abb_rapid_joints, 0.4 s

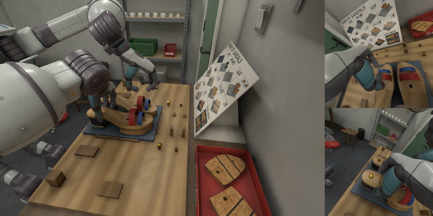R joints 133 39 -90 104 124 -63 -32, 637 22 93, -16 1 -99, -8 100 3, 51, tips 19 20 153, 30 92 154, 6 93 155. L joints 150 40 -104 109 77 -88 95, 759 128 134, -9 -5 -100, -88 -46 10, 15, tips 24 -33 134, 26 -83 135, 9 -54 93. Torso joints 285. Base. Camera 949 -414 463, -15 79 -59, 98 19 0
T_ROB_R: MoveAbsJ [133.0,38.7,-90.2,104.4,123.9,-63.4,-31.9], vmax, fine, tool0;
T_ROB_R: g_MoveTo 51.4;
T_ROB_R: Set_thumb [18.7,20.5,153.0];
T_ROB_R: Set_index [30.0,91.6,154.4];
T_ROB_R: Set_middle [5.6,92.9,154.6];
T_ROB_L: MoveAbsJ [150.2,40.1,-103.9,109.0,76.7,-88.4,94.8], vmax, fine, tool0;
T_ROB_L: g_MoveTo 15.0;
T_ROB_L: Set_thumb [24.0,-33.2,133.6];
T_ROB_L: Set_index [25.6,-82.8,135.1];
T_ROB_L: Set_middle [8.5,-54.4,92.8];
Set_torso [285.2];
Set_base [0.0,0.0,0.0];

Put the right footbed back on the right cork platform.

T_ROB_R: MoveAbsJ [132.6,38.6,-90.3,104.3,123.5,-63.2,-32.2], vmax, fine, tool0;
T_ROB_R: g_MoveTo 36.5;
T_ROB_R: Set_thumb [25.7,70.5,137.0];
T_ROB_R: Set_index [28.8,59.3,144.4];
T_ROB_R: Set_middle [5.6,73.9,148.6];
T_ROB_L: g_MoveTo 11.1;
T_ROB_L: Set_thumb [24.4,-36.4,131.7];
T_ROB_L: Set_index [26.4,-76.6,133.3];
T_ROB_L: Set_middle [8.6,-54.5,91.3];
Set_base [0.1,0.0,0.0];
